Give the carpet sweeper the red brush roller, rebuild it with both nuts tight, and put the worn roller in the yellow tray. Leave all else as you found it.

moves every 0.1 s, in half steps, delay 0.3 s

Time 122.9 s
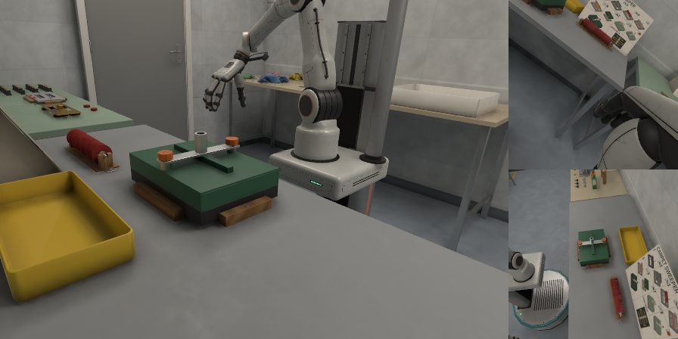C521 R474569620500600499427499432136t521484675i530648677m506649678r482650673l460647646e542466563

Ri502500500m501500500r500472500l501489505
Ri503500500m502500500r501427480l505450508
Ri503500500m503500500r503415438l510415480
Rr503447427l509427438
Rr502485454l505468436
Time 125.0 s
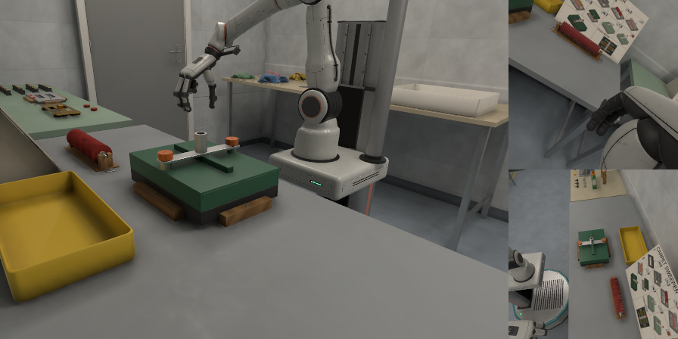C521 R446562579501600500418501442081t522509676i533609678m509613678r486557594l469556585e547462544

R476484395498510504500t500511500m500497500
R485484393498510504500t500511500
R490484391498510504500t500502500i500498500m500497500r500500499l501500499
R497484393498510504500t500501500i501500500m501500500r500500499l501500500
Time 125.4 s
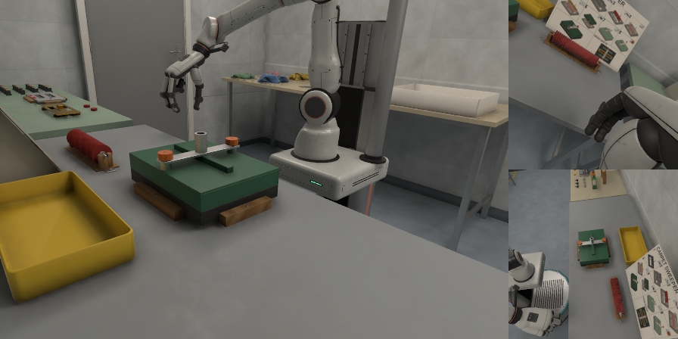C521 R437559557502600500415502448054t522524677i533599678m509599678r486557594l469556585e552461539

R503484391498510504500t500501500i500499500m501500500
R512484392498510501500t500507499i500498499m500498499r500500499l500500499
R519484394498510501500t500502500i500501500m499500500r500500501l500500501
R526484396497510503500t500501500i500501500r500500501l500500501
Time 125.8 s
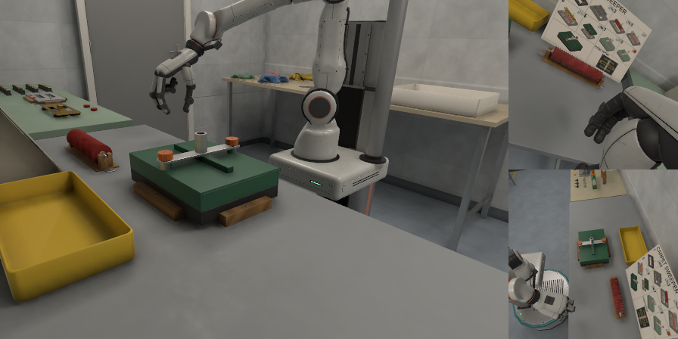C521 R435556534501600500411501455045t522531677i533597678m509597678r486557593l470556584e559461537

R532484398497510503500
R539484400498510501500
R546486402497510500500
R550486407497508500500
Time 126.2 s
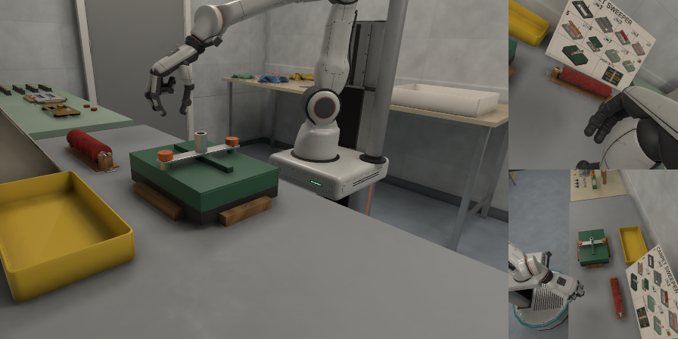C521 R439553511500600500407501463041t522535676i534598678m509597678r486557594l470556585e567462538

R554484409497508500500
R560484412497508500500
R563486417499508498500
R566488420497508497500
